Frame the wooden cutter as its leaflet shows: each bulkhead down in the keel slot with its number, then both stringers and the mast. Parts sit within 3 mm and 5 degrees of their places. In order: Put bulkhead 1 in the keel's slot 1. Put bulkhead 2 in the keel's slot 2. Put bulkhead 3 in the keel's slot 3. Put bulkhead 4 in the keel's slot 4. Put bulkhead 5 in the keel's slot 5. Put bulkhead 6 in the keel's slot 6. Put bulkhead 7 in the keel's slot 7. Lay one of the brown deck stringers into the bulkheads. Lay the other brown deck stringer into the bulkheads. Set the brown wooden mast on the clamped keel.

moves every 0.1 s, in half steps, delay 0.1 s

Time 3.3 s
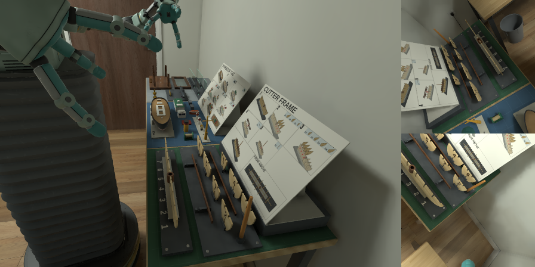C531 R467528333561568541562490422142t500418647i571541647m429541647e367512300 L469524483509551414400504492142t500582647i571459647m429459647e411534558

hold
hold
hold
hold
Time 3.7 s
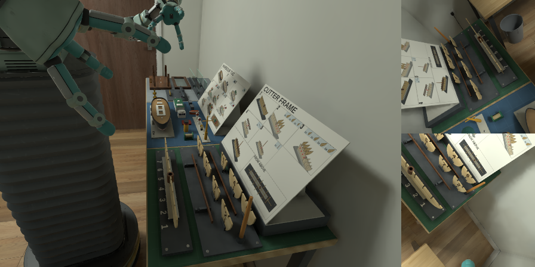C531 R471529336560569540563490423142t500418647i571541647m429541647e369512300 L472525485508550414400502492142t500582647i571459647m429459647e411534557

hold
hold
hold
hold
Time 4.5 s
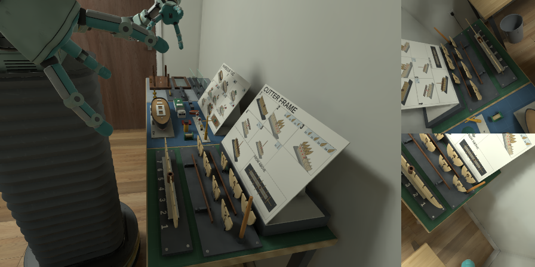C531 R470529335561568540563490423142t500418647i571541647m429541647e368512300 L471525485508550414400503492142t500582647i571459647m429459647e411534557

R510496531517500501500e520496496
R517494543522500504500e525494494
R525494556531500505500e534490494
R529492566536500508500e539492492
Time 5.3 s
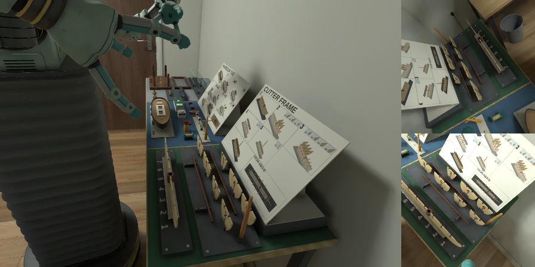C531 R477527352556556560562520424142t500418647i571541647m429541647e377510298 L471525485508550414400503492142t500582647i571459647m429459647e411534557

R545486596570510530500e571498494
R549486598575514537500e575496495
R554488596579518544500e582498499
R558494593581522553500e586502500
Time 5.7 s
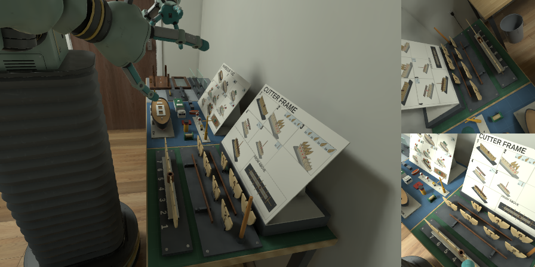C531 R485525367552540575551556435142t500418647i571541647m429541647e387510297 L471525485508550414400503492142t500582647i571459647m429459647e411534557

R562502589584526561500e593512504
R567516582586530571500e594516507
R574530574585534577500e597520510
R575548566584540586500
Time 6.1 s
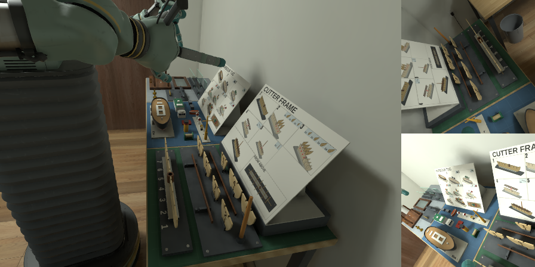C531 R495525381553522582519591464142t500418647i571541647m429541647e400511298 L471525485508550414400503492142t500582647i571459647m429459647e411534557

R575562557580544593500
R572572549577548596500
R566576538570550595500
R558576527566554590500
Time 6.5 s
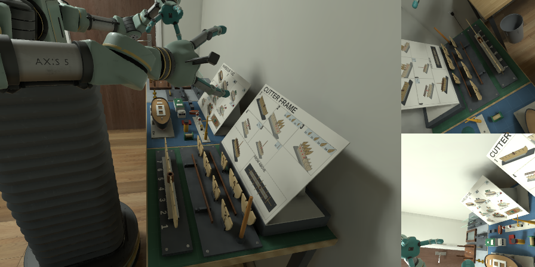C531 R507534389562515577467594507142t500418647i571541647m429541647e414514300 L471525485508550414400503492142t500582647i571459647m429459647e411534557

R547574518559556587500
R535574510553556585500
R520578505547556584500
R507584503541556583500
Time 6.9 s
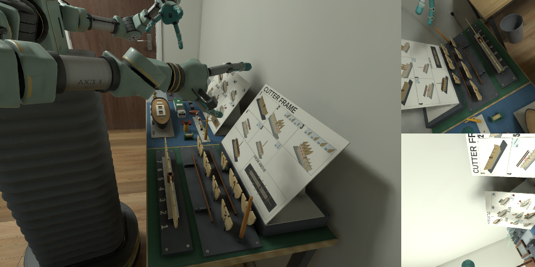C531 R516546392573525563437562548142t500418647i571541647m429541647e425517303 L471525485508550414400503492142t500582647i571459647m429459647e411534557

R489592506535554585500
R472598507529552584500
R456602508522548585500
R441600508515546582500
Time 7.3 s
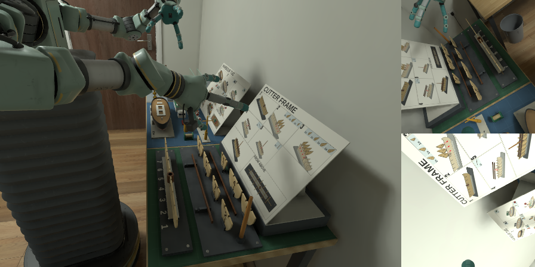C531 R515561392573548549437520575142t500418647i571541647m429541647e431519306 L471525485508550414400503492142t500582647i571459647m429459647e411534557

R430594503507544579500
R425582496498542574500
R424568487491538566500
R430550476484534557500
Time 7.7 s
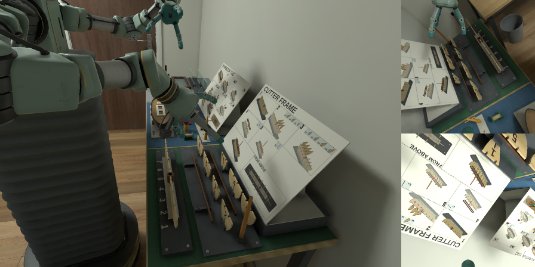C531 R505577392557574536454493588142t500418647i571541647m429541647e436522309 L471525485508550414400503492142t500582647i571459647m429459647e411534557

R438534467479528545500
R448518460476524537500
R457506455475520530500
R463498456474518523500
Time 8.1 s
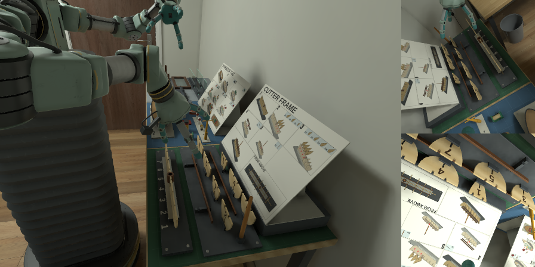C531 R495583386541589520470493595142t500418647i571541647m429541647e440523311 L471525485508550414400503492142t500582647i571459647m429459647e411534557

R469494459475514519500
R471492462477512516500
R474490466478510514500
R477488469479508512500
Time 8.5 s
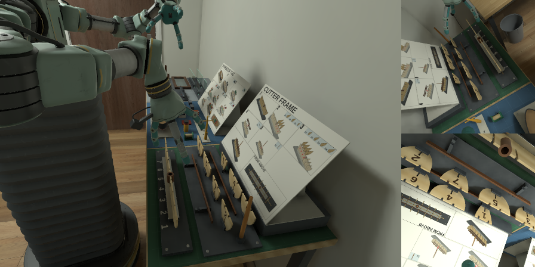C531 R490583379533594505478502598142t500418647i571541647m429541647e441522312 L471525485508550414400503492142t500582647i571459647m429459647e411534557

R481488474482506509500
R483488479486504507500
R488490483489504506500
R490490489491502505500
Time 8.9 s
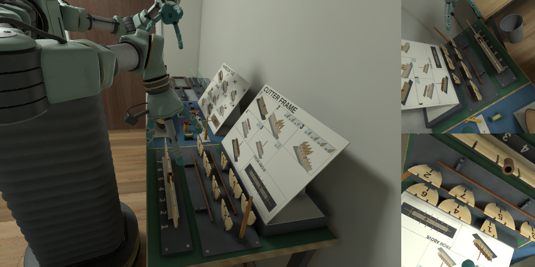C531 R488582374528596495481510598142t500418647i571541647m429541647e442522313 L471525485508550414400503492142t500582647i571459647m429459647e411534557

R493492492
hold
hold
hold
hold
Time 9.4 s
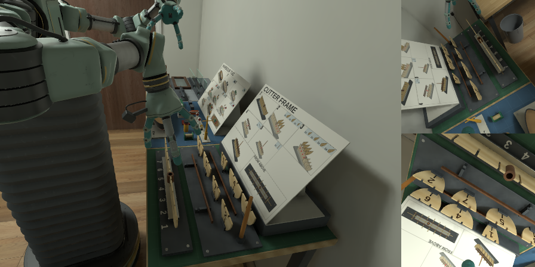C531 R487581373526596492482513597142t500418647i571541647m429541647e443522313 L471525485508550414400503492142t500582647i571459647m429459647e411534557

hold
hold
R495494502
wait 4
R504492511499508497500t500507500i494497500m506497500
R513490524499518497500t500512500i490494500m510494500e540498528
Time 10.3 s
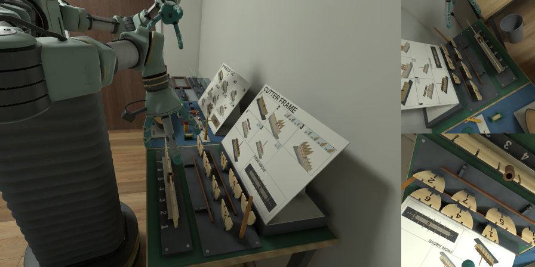C531 R486581373526596492482513597142t500418647i571541647m429541647e443521313 L471525485508550414400503492142t500582647i571459647m429459647e411534557

R530490545499534493500t500511500i490494500m510494500
R545492563499548493500t500509499i491495499m509495499
R556494575500558491500t500506500i491495500m509495500
R561496582501562489500t500505500i490495500m510495500
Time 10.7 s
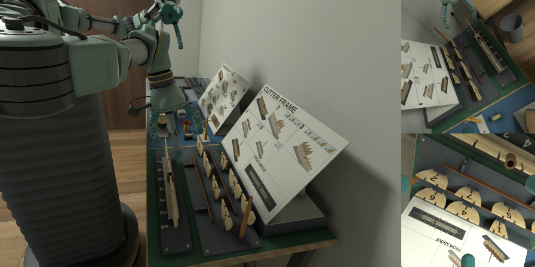C531 R490580378527596488496513599122t500431647i560534647m440534647e450521319 L471525485508550414400503492142t500582647i571459647m429459647e411534557

R561496582499564488500t500505500i490494500m510494500
R561496582500564487500t500507500i490494500m510494500
R559500583499564488500t500508500i490494500m510494500
R559508583499564488500t500508500i490494500m510494500
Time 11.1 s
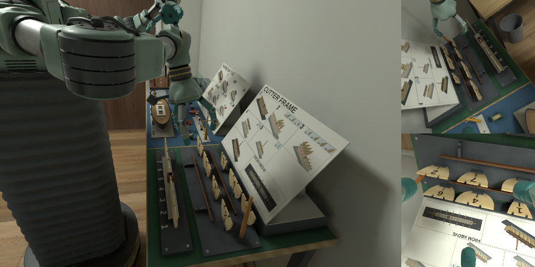C531 R500580390526594479529513595100t500438647i548528647m452528647e465521335 L471525485508550414400503492142t500582647i571459647m429459647e411534557

R560530583501564489500t500508500i490494500m510494500
R561554582500566487500t500508500i490494500m510494500
R561580582501566487500t500509500i490494500m510494500
R562598580500564487500t500510500i489494500m511494500
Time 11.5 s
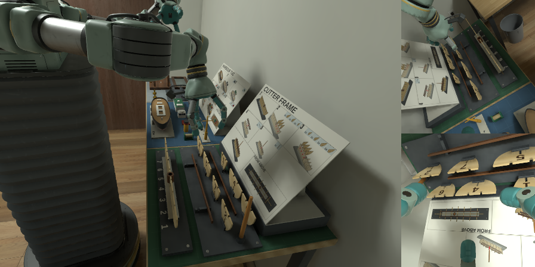C531 R510584402523593470561511579076t500448647i537521647m463521647e475520353 L471525485508550414400503492142t500582647i571459647m429459647e411534557

R562606580501564487500t500512500i489494500m511494500
R560610579501562487500t500512500i489494500m511494500
R559606576501560487500t500512500i490494500m511494500
R556600573501558489500t500512500i495497500m505497500
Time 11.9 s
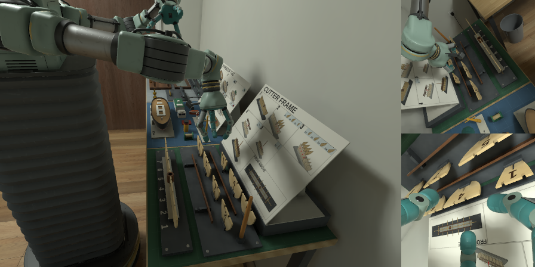C531 R520599414516591463585507553048t500461647i525515647m475515647e481528374 L471525485508550414400503492142t500582647i571459647m429459647e411534557

R548586562501550489500t500512500i495497500m505497500
R536568550500540491500t500512500
R521546532501526494500t500505498i491495496m509495496
Rt500500499i499499500m501499500
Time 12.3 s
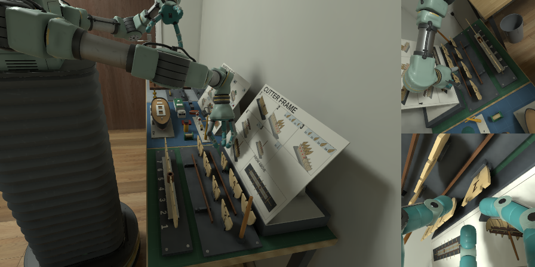C531 R528614425509591459596502526028t500475647i518511647m482511647e479539397 L471525485508550414400503492142t500582647i571459647m429459647e411534557

Rt500502500i501500500m499500500
hold
hold
hold
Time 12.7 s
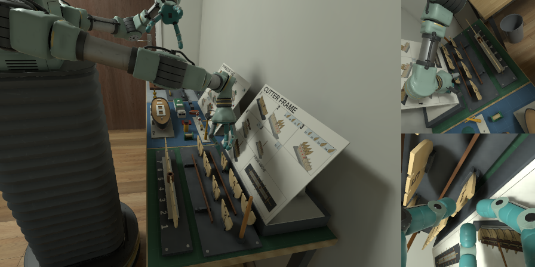C531 R530617427508591458598501520024t500479646i517509646m484509646e478542403 L471525485508550414400503492142t500582647i571459647m429459647e411534557

R498498499
hold
R496498498
R495504496
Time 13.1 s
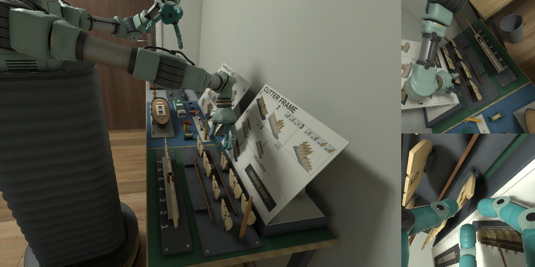C531 R530618427508591459598501521024t500480647i517510647m483510647e478542403 L471525485508550414400503492142t500582647i571459647m429459647e411534557

R494514495
R496526494
R495534496
R495534496
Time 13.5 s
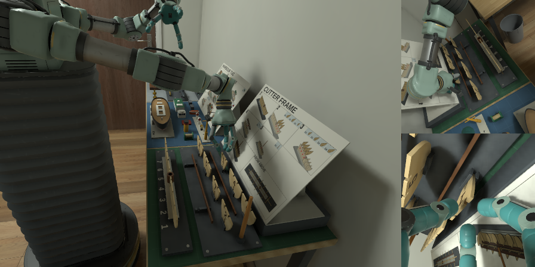C531 R530620427508591459598501521024t500480647i517510647m483510647e478543403 L471525485508550414400503492142t500582647i571459647m429459647e411534557

R495528497t500505500i496498500m504498500
R496516498
Rt500505500i496498500m504498500
Rt500505500i495498500m505497500
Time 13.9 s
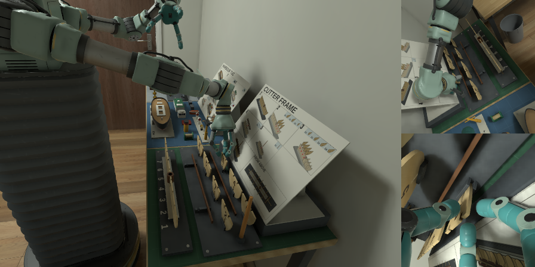C531 R530625427508591458598501521018t500483647i515509647m485509647e476546405 L471525485508550414400503492142t500582647i571459647m429459647e411534557

R495498497t500505500i495498500
Rt500505500i495497500m505497500
Rt500505500i495497500m505497500
Rt500500499i495497500m500500499
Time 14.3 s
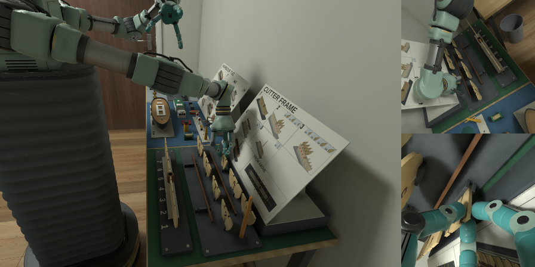C531 R530625427508591459598501521008t500488647i510506647m489506647e476547406 L471525485508550414400503492142t500582647i571459647m429459647e411534557

Rt500508496i490494494m510494494
Rt500519488i478486482m522486482
Rt500529480i470481470m531481472
Rt500529479i471481470m531481470
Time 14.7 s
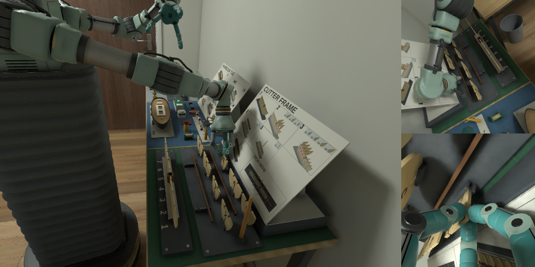C531 R530625427508591459598501521001t500490646i505505646m493505645e476547406 L471525485508550414400503492142t500582647i571459647m429459647e411534557

R496490498t500525483i474483475m527483476
R496474498t500520488i479486482m522486482
R495452496501496498500
R493418492501486498500
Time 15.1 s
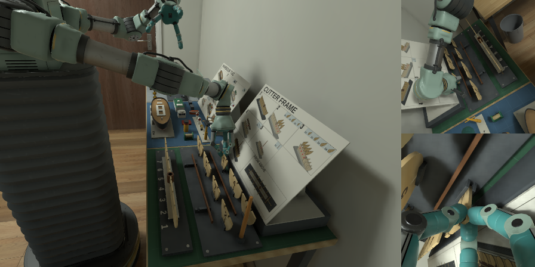C531 R530625427508591458598501521000t500491646i504504645m494505644e476546406 L471525485508550414400503492142t500582647i571459647m429459647e411534557

R486396482501474498500
R473392463500462500500t500521487i478486481m523486481
R459400441500454500500t500524484i475484477m526484477
R446416422499448502500t500527482i472482473m529482473
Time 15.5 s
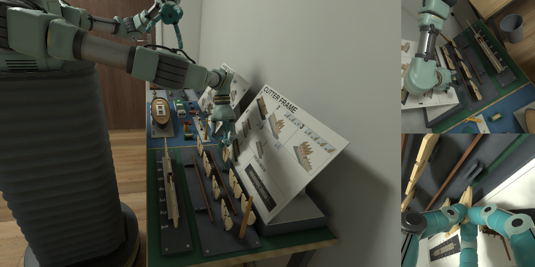C531 R529612425514591460595499531000t500490646i504504645m494504645e480538394 L471525485508550414400503492142t500582647i571459647m429459647e411534557

R434434401499440502500t500528481i471481471m531481471
R421454381499432502500
R410472363499424502500
R403486353500418500500m530481471
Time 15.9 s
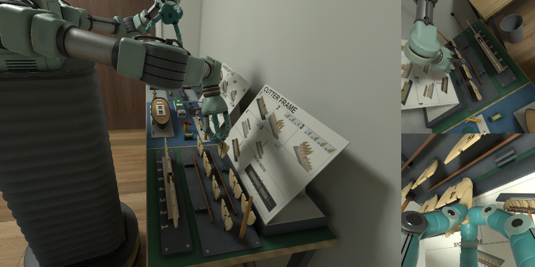C531 R520601412525591466581500558000t500491646i504505645m494505644e479530368 L471525485508550414400503492142t500582647i571459647m429459647e411534557

R399494349500416500500
R399496347500414500500
R398496346500414500500
R399496347498414499500
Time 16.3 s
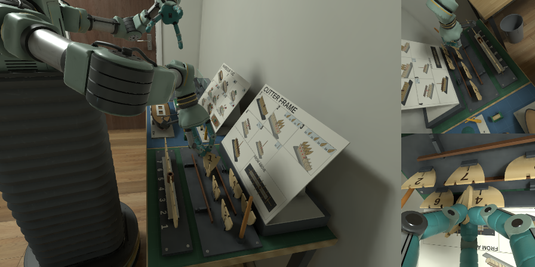C531 R506599389537591480549499587000t500491646i504505645m494505644e464530335 L471525485508550414400503492142t500582647i571459647m429459647e411534557

R402496350498416499500
R404496356498418499500
R417500375500428500500
R434508401500442500500
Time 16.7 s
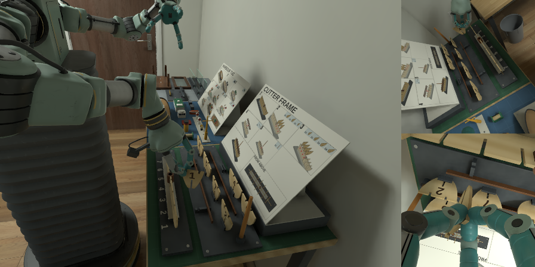C531 R492599366542591498506500600000t500491646i504505645m494505644e435523309 L471525485508550414400503492142t500582647i571459647m429459647e411534557

R458508438500462500500
R479506468t500526482i472482473m529482473
Rt500521487i478485481m524485481
Rt500520488i479486482m522486482
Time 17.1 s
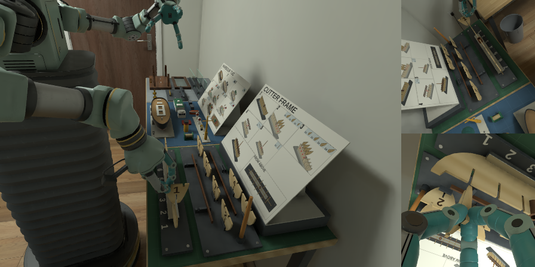C531 R483601353541591508480500598000t500491646i504505645m494505644e418516301 L470525485508550414400503492142t500582647i571459647m429459647e411534557

R496498500500498500500
hold
R495496502
hold
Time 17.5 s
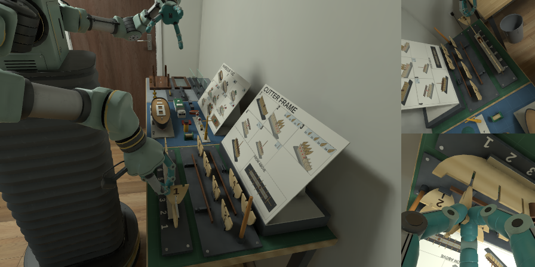C531 R483601353541591509479500598000t500491646i504505645m494505645e417515301 L471525485508550414400503492142t500582647i571459647m429459647e411534557

R494500504499500497500
R491504505
R491508505
R493512501499500497500
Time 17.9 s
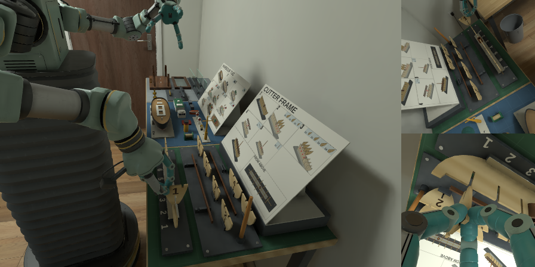C531 R483601353542590509479500598000t500491646i504505645m494505645e417515301 L471525485508550414400503492142t500582647i571459647m429459647e411534557

R496518500
R496526500
R497532501
R497534501
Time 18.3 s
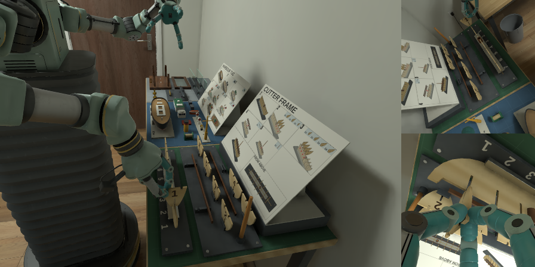C531 R482604353543590509479501598000t500491646i504505645m494505645e418516301 L471525485508550414400503492142t500582647i571459647m429459647e411534557

R497532501
R497528501
R497522501
R497516501
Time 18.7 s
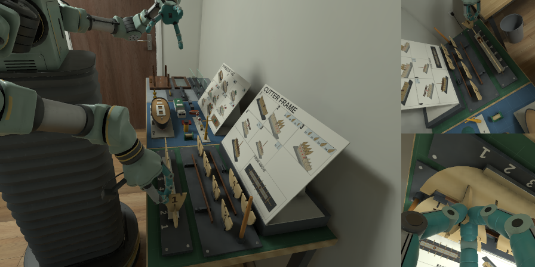C531 R482610353543590509479501598000t500491646i504505645m494505645e421518302 L471525485508550414400503492142t500582647i571459647m429459647e411534557

R497510501
hold
hold
hold
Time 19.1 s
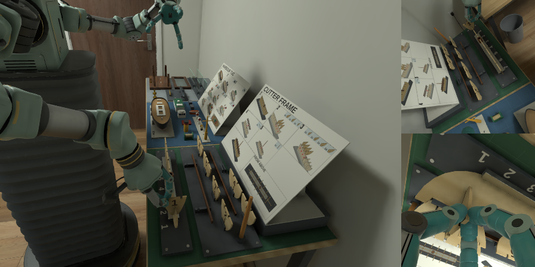C531 R482612353543590509479501598000t500491646i504505645m494505645e422519302 L471525485508550414400503492142t500582647i571459647m429459647e411534557

hold
R497506501
R497518501499500502500
R497528501
R497532501
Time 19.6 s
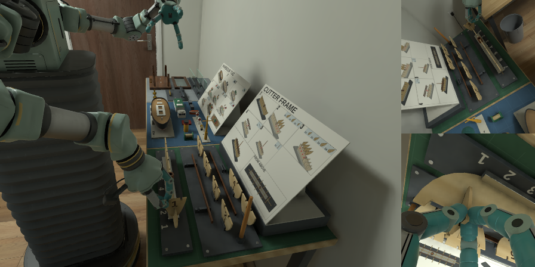C531 R483614353542590509479501598000t500491646i504505645m494505645e423519303 L471525485508550414400503492142t500582647i571459647m429459647e411534557

R497528501
R497520501
R497512501
Rt500515491i484489487m517489487
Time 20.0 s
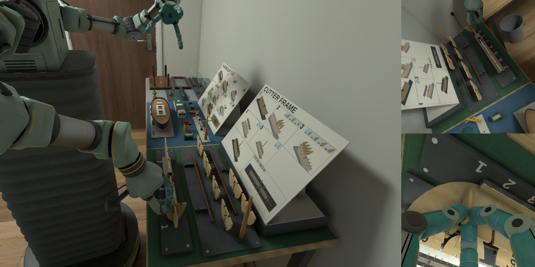C531 R483619353542590508479501598000t500491646i504505645m494505645e425521304 L471525485508550414400503492142t500582647i571459647m429459647e411534557

R496502503t500505497i494496496m506496496
Rt500499500i501500500m499500500
Rt500498500i501501500m498501500
Rt500497500i502501500m497502500
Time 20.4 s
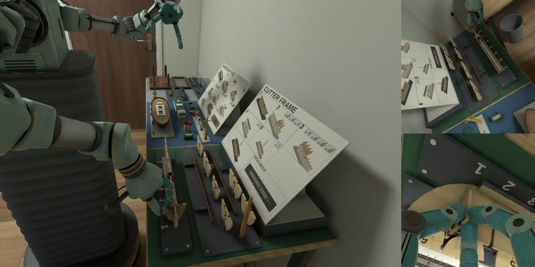C531 R482619353542590508479501598003t500489646i506505645m493505645e426521304 L471525485508550414400503492142t500582647i571459647m429459647e411534557

Rt500497500i503502500
hold
Ri503502500m498501500
Rt500499500i504501501m497501501
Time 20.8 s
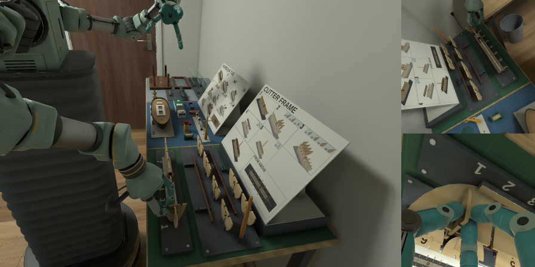C531 R483620354542590508479501598009t500485646i509507645m490507645e426522304 L471525485508550414400503492142t500582647i571459647m429459647e411534557

Rt500499500i504501501m497501501
Ri504500501m497501501
Rt500499500
Rm498500501
hold
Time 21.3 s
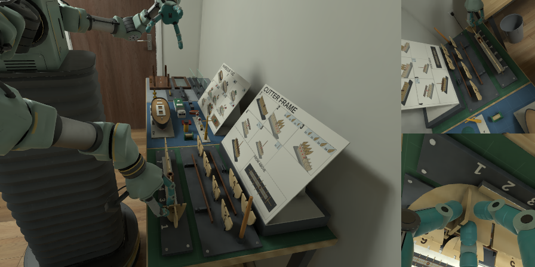C531 R482620354542590508479501598015t500484646i513508646m487508646e426522304 L471525485508550414400503492142t500582647i571459647m429459647e411534557

hold
R497480501
R497462501498502499500
R505438504500508500500
R514428507500520500500t500496500i504502500m497502500
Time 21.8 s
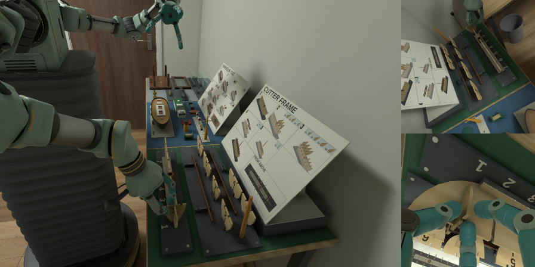C531 R483617354542590508479501598016t500484646i513508646m486508647e425521304 L471525485508550414400503492142t500582647i571459647m429459647e411534557

R536438512502540501500
R553460518502560501500m497502500
R570480524502576501500
R579492526501584503500e605540554
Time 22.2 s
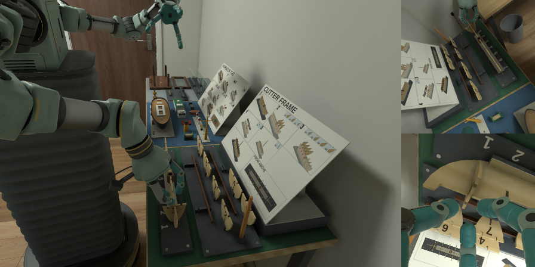C531 R488608355542591500500500600023t500480646i517510646m483510647e426520304 L470525485508550414400503492142t500582647i571459647m429459647e411534557

R583496526501586503500 L497498501
R581496525501588503500
R581494525502588501500
R579494524502588501500
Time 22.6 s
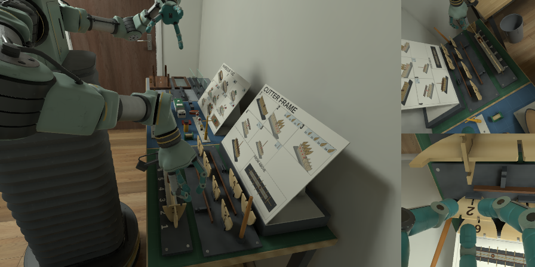C531 R501608358536592482545500589024t500480646i517510646m483510647e442526313 L471525485508550414400503492142t500582647i571459647m429459647e411534557

R581494525502588501500
R581500525501588503500
R583518526501588503500
R579536524501584503500
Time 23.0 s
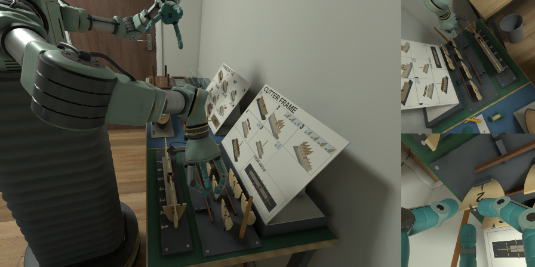C531 R514608361523592469580500559024t500480646i517510646m483510647e456530326 L471525485508550414400503492142t500582647i571459647m429459647e411534557

R568548521502572501500
R550546515502554501500
R527532508501534498500
hold
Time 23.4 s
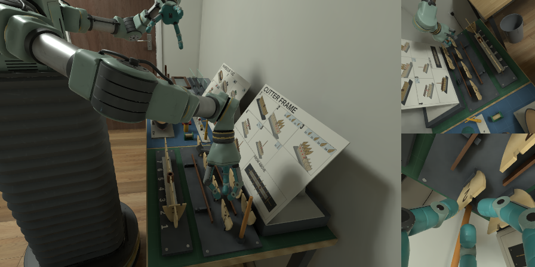C531 R524616364509593463597501525024t500480646i517510646m483510647e467535341 L471525485508550414400503492142t500582647i571459647m429459647e411534557

hold
hold
hold
hold
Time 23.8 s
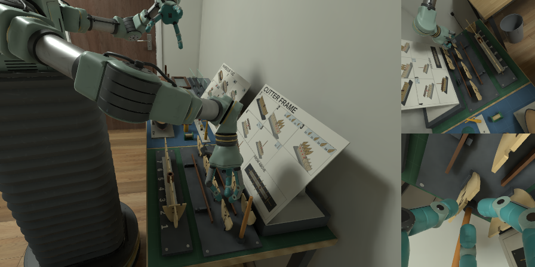C531 R525617364508593463598500521024t500480646i517510646m483510647e469536344 L471525485508550414400503492142t500582647i571459647m429459647e411534557

R499506502
R499514502
R498526499
R498534499
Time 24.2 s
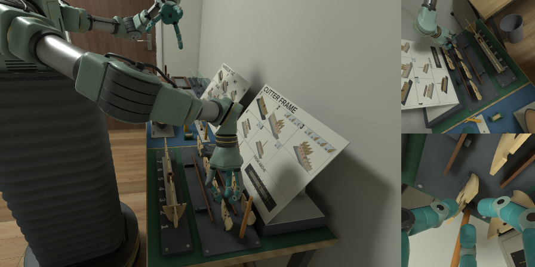C531 R525619364508593463598500521024t500480646i517510646m483510647e469537345 L471525485508550414400503492142t500582647i571459647m429459647e411534557

R496538498
R497534501t500504500i497498500m504498500e506516520
R497522501i496498500
Rt500504500i496498500m504498500
